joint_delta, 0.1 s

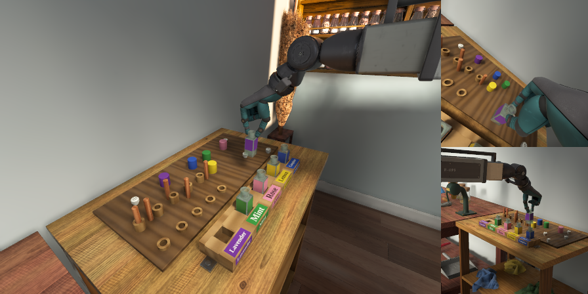R joints 8 86 66 4 -49 -6, 700 -70 142, 0 0 -100, 100 -7 0, 0, tips 15 34 122, 16 63 122, 7 33 70, -8 28 65, -17 31 57. Torso joints 684. Camera 498 428 367, 47 -75 -46, -85 -52 -2

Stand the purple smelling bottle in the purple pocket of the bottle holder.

R448510484462492563500t501514495i502487497m500500500r500501498l500500501
